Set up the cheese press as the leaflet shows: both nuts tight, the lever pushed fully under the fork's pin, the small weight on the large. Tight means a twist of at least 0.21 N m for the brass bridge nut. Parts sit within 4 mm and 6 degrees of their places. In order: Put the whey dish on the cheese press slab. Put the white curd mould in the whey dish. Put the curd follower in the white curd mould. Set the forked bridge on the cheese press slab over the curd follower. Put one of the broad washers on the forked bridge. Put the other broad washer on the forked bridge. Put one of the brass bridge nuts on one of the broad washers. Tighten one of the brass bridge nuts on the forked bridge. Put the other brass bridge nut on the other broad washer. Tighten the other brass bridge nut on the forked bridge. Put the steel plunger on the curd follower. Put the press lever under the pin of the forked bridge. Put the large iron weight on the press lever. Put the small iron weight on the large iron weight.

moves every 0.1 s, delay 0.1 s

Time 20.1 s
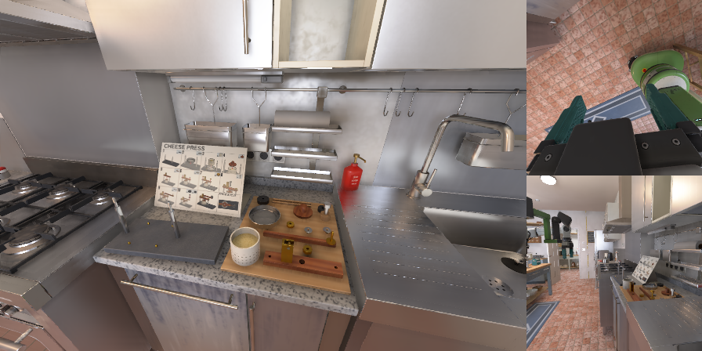C527 R448559242500600500588500452094e442511160 E529527

hold
Re498506501
Re494519504
Re492527506
Re492530508
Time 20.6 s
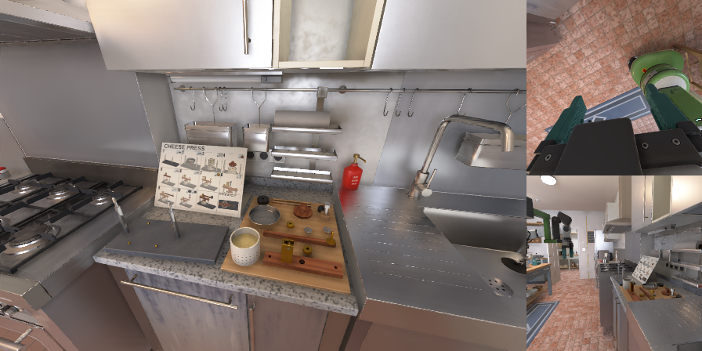C527 R448560242500600500588500452094e440518161 E529527

Re494527509
R500503501e495525508
R501510505501500500500
R502519513503501501500
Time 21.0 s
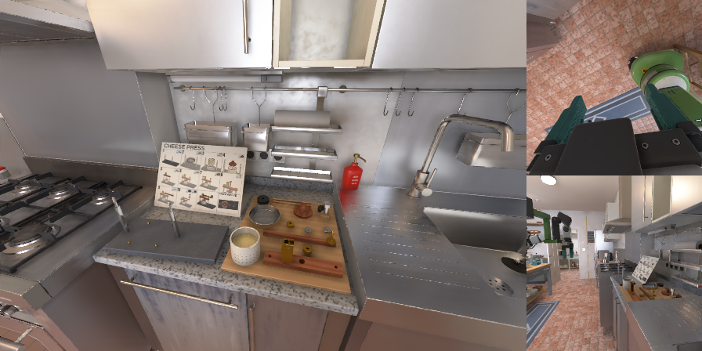C527 R448561243500600501588500452094e438528164 E529527

R504530525505502502500
R508534536507502502500
R511532544507501501500e496519528
R515527547507501501500
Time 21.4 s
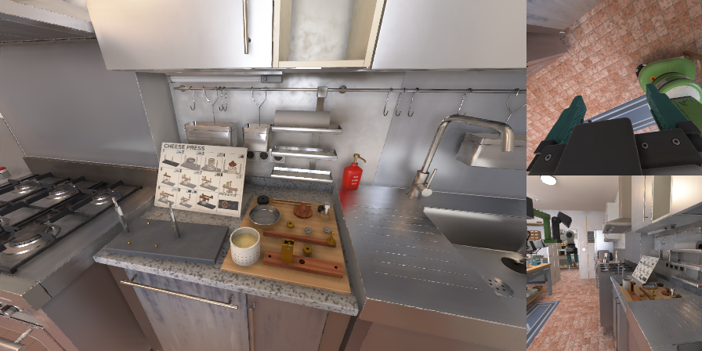C527 R450574257498600509587506450094e437537173 E529527

R518523549507502502500
R521520549507502502500e501512538
R524516550507501501500e503508540
R526512549507501501500e505506541
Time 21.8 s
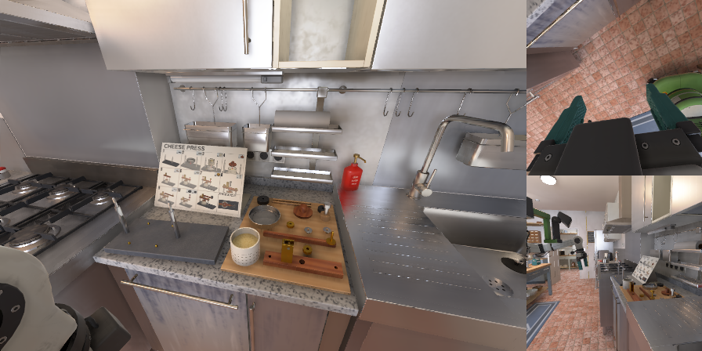C527 R459583278496598519585513449094e437542189 E529527

R529509548506502501500
R532505547506502501500
R534501546506501501500
R536499544506501502500e514497543
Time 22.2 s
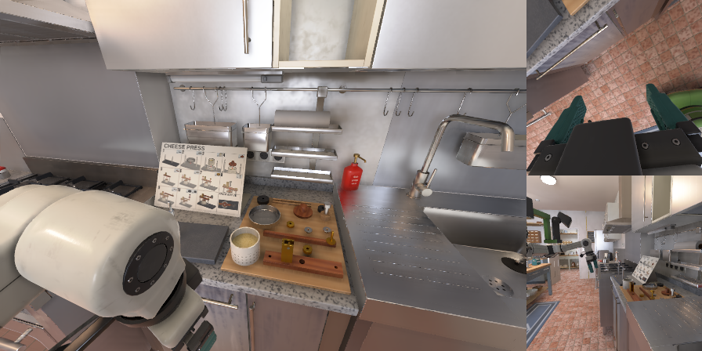C527 R472586298495596527584518449094e441544208 E529527

R539497542506501502500e516495542
R540495539505501501500e518493541
R542494537505501501500e521496541
R544494536505501501500e525510541
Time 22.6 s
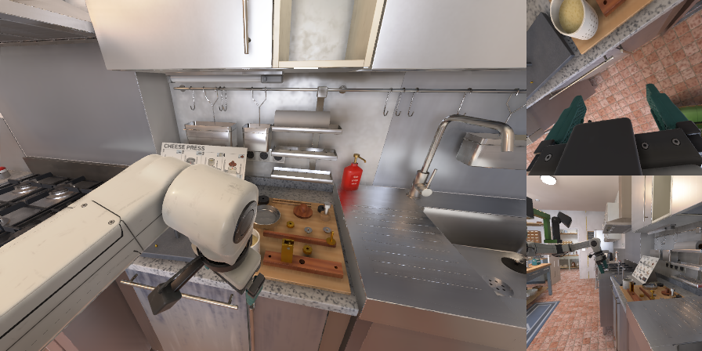C527 R488584315494594534583524449094e449541226 E529527

R546494534505501501500e529523540
R547495531505501501500e532520539
R548495528505501501500e532509536
R550493526505501501500e533504534
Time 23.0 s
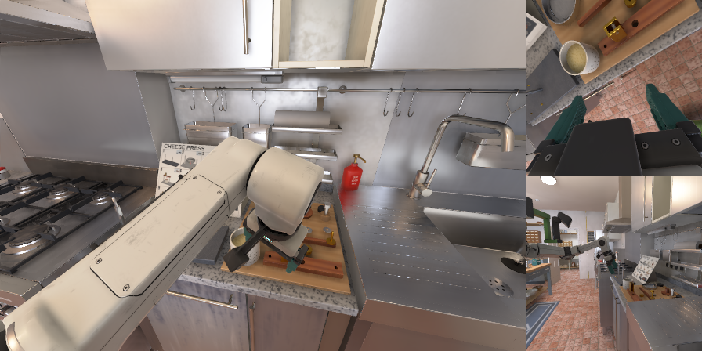C527 R508582329493591540582528450094e462548243 E529527

R551493523505501501500e534500532
R552494521504501501500e534499529
R552493519504501501500e536500527
R554493516504501501500
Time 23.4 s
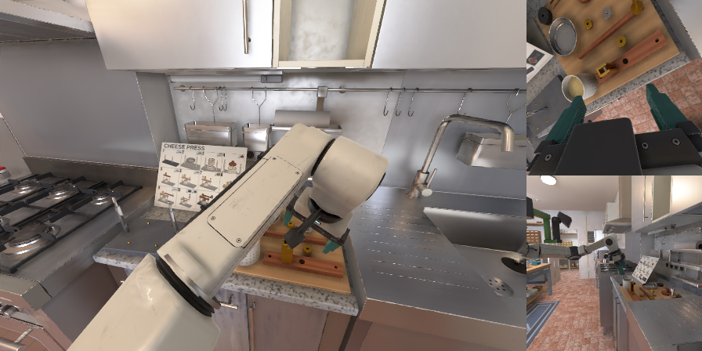C527 R530579338492589545581532450094e477548256 E529527

R555494513504501501500
R555493510504501500500
R555493508504501500500
R555492505504501501500
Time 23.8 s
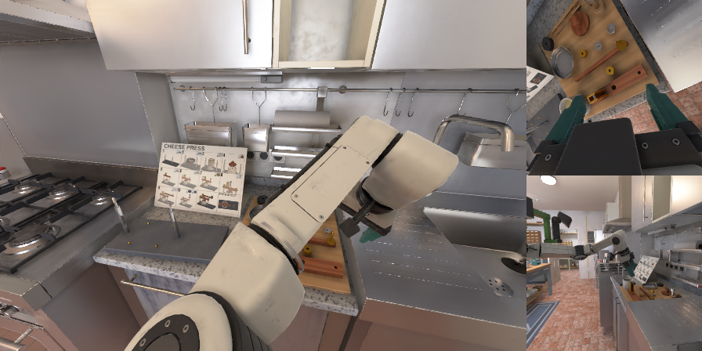C527 R553577343492586550580536451094e493546266 E529527

R556493502504501501500
R556493500504501501500e542490513
R556493498504501500500e540489510
R555492495504501500500e541490508
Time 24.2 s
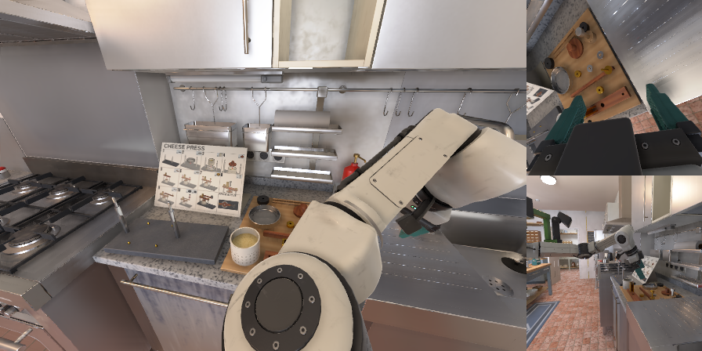C527 R577574344492583555579539452094e511542272 E529527

R555494492503501501500e542492506
R555494489503501501500e544493504
R554492487504501501500e543491502
R553493484504501501500e543493500
